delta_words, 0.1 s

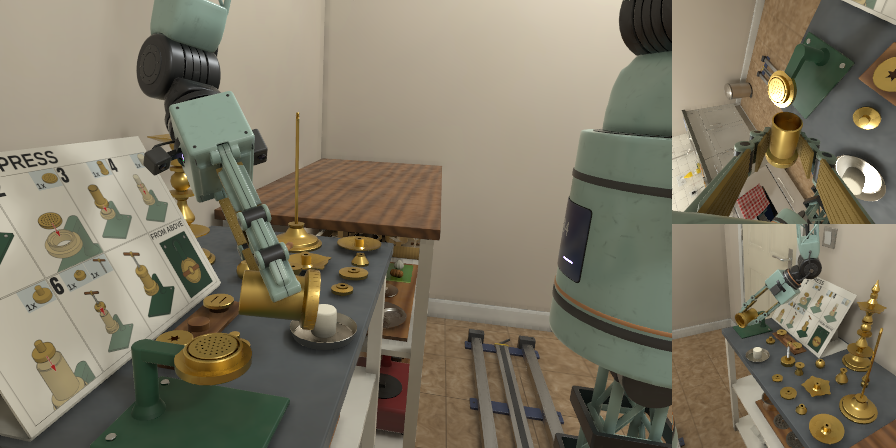R -61 213 500, 47 70 -53, -16 66 73, 51. Camera 344, 1 26 96, 100 -3 0

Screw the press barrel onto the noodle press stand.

R left 7 up 18 near 7 tipnear 12 ccw 11 tipleft 10 close 10
